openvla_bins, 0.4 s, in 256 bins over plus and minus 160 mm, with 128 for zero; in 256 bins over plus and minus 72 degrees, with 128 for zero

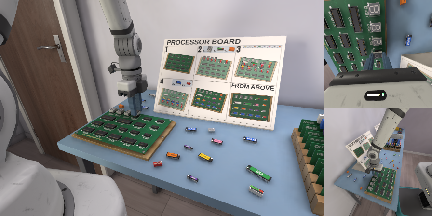R -93 8 632, 5 90 44, 44 -42 80, 24. Base. Camera 324, -6 -90 -44

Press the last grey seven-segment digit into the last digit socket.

126 132 131 128 128 128 0 128 128 128
